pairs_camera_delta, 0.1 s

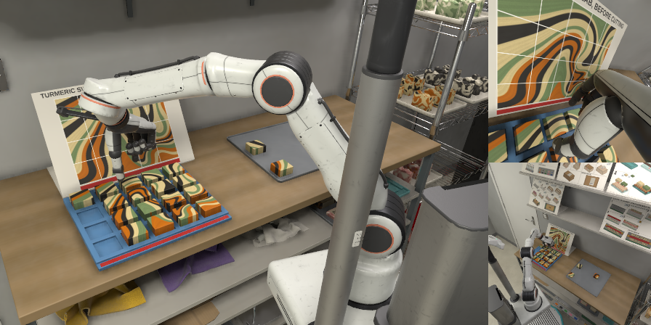R -326 6 1183, -5 86 51, 17 -50 85, 53, tips 21 16 177, 21 117 179, 9 62 105, -14 57 93, -31 57 82. Base. Camera 724, 4 -85 -52

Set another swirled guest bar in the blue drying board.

position x=+43 y=-15 z=+27 rotation rx=+0.2 ry=+0.4 rz=-0.3 grip=+1 thumb thumb_x=+0 thumb_y=-1 thumb_z=+0 index index_x=+0 index_y=+0 index_z=+0 middle middle_x=+0 middle_y=+0 middle_z=+0 ring ring_x=+0 ring_y=+0 ring_z=+0 little little_x=+0 little_y=-1 little_z=+1 | base forward=+0 left=+0 turn_left=+0.0
